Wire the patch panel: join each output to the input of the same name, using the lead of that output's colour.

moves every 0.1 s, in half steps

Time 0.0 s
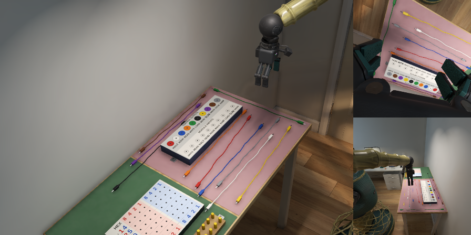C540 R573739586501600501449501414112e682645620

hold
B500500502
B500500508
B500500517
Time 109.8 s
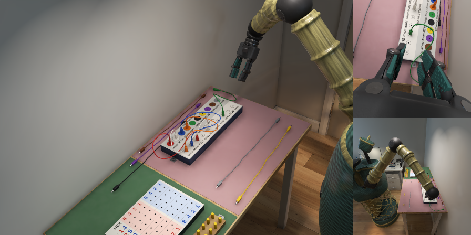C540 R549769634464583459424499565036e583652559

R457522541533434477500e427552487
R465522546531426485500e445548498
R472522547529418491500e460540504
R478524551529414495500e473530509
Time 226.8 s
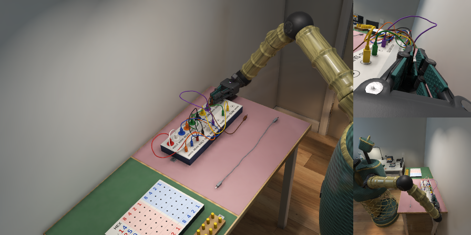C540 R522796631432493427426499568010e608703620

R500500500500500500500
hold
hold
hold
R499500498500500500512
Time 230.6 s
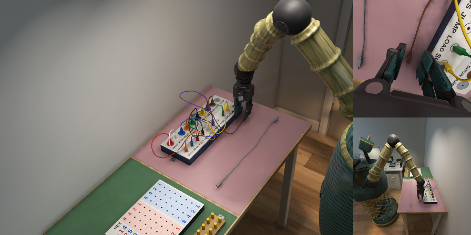C540 R552798605500600500417500555036e577646534

R505504496500492500500
R501504497
R500518500
R500536500
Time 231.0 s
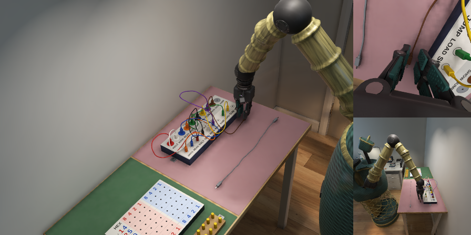C540 R553800604500600501414500551020e577647536

R500544500
R502542499
R502530499
R501522497
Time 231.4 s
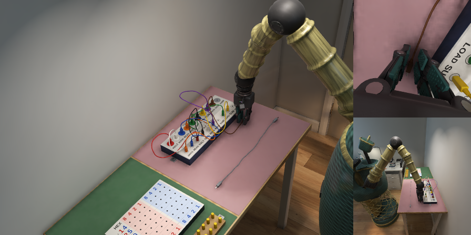C540 R553808605500600500414500551020e575650542

R500512500
hold
R500506500500500500480
hold
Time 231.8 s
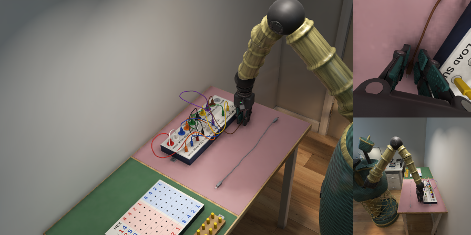C540 R554809604500600500414500551017e575651543

hold
hold
hold
hold
R498492501
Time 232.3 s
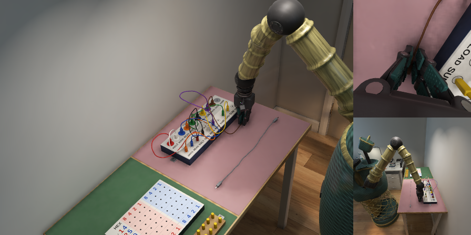C540 R554809604500600500414500551010e575651543

R499476503499502503500
R497454504494512505500
R495436507485524510500
R488430517477538518500
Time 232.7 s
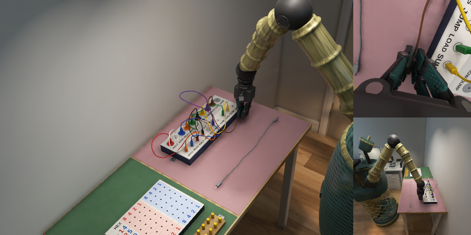C540 R552799606494600493421500562010e580646542

R485432525471548527500
R488440530470552535500
R492448533471552541500e621474590
R495456531471544545500e613484583
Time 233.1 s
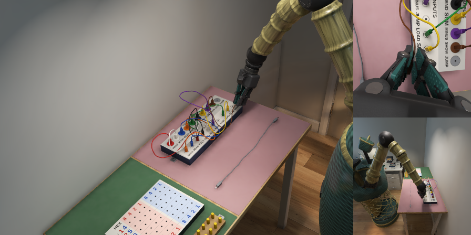C540 R550788611469593481446499584010e601639556

R501460529473536551500e596496569
R506462526477528553500e582504565
R509464522478524555500e571510563
R512466521481520558500e563518565
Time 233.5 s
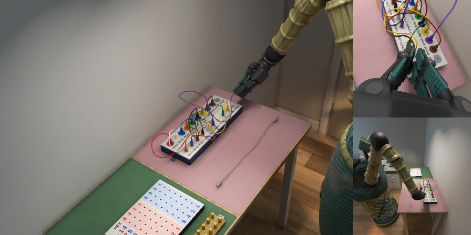C540 R551779617428565476468500595010e618640570

R514472520484520559500e580528579
R515478517486520558500e566538581
R517488516489520559500e534550579
R511504514491518555500e539566590
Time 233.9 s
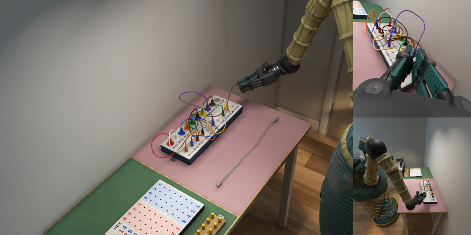C540 R554775621405527483483500598010e630647586

R503518510493516550500e561580604
R494528505495512540500
R481534502497508526500
R467536496499504512500
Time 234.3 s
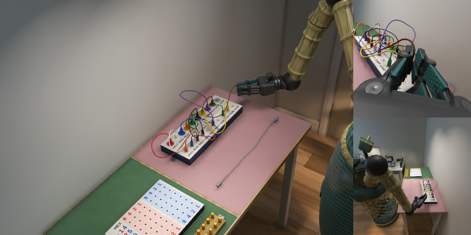C540 R551781623400502491491500600010e639664605

R463532491
R470524492
R480516496
R491508500500500500500
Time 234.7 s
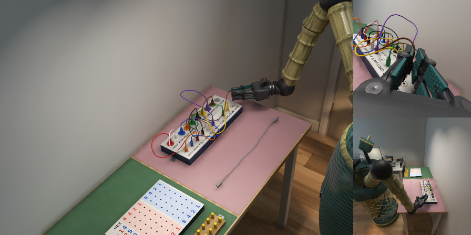C540 R546786622400501491491500600010e636670610

R497502499
hold
hold
hold
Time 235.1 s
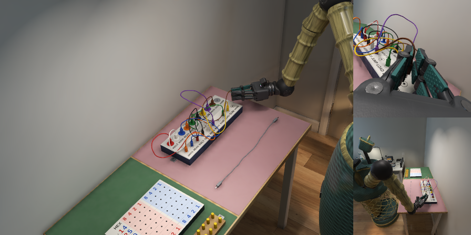C540 R545786622400501491491500600010e636671610

hold
hold
hold
R497512499e489510505
R496524500
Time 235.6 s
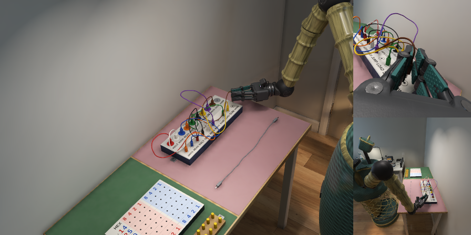C540 R545787622400501491491500600010e635671611

R497526499
R499520498
R501518497
R499522498
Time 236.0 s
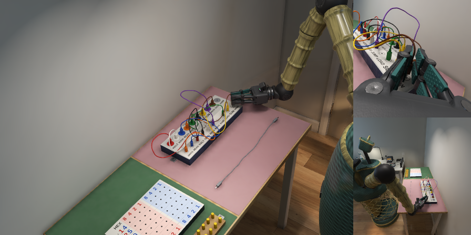C540 R545792622400501491491499600010e634676614

R500524500
R502522499
R502518499
hold
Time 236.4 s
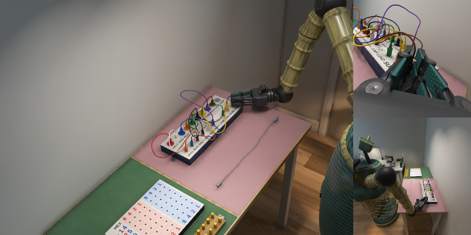C540 R545795622400500491491499600010e634679616

hold
R499504498
R499500498500500496512e489490492
R499498498
hold
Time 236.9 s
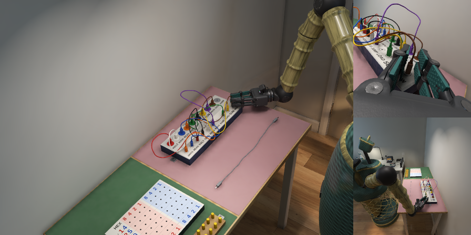C540 R545795622400501491491500600021e633678615

hold
R502498499
R509496500
R518488500
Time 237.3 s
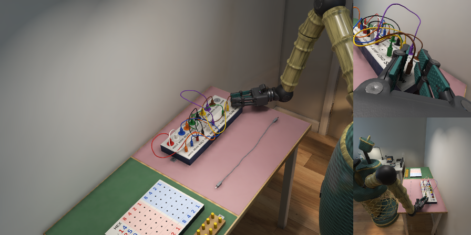C540 R545794622400502491491500600022e634678615

R530472501501498493500
R538454500502496486500e502428448
R538436495503492474500e485396414
R531428491505490464514e475382388
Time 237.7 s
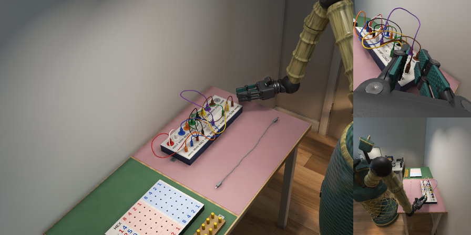C540 R553786623401512488488500599022e634663604

R522434490507490459500e493388385
R514446487507490454500e508404392
R513458485508488452500e481418387
R515472480510488451500e466432392
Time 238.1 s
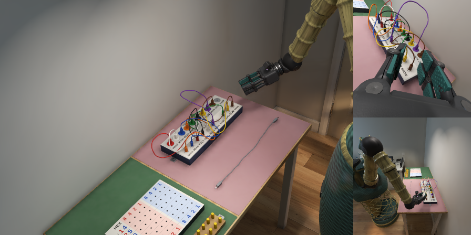C540 R558774620412544482480500598036e632642580

R514488473510486448500e441448393
R524506471513486445500e400464386
R531526467517484443500e367482382
R534540461519480442500e358502386
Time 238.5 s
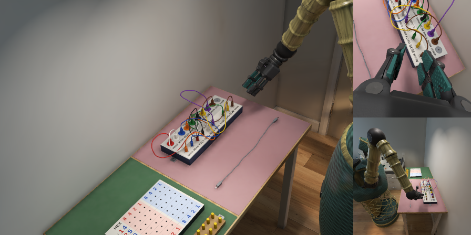C540 R563775614437576481470499595036e615634556

R540546458519476444500e358518391
R548548457523470447500
R552550455524464448500
R556552451527460451500e408532411
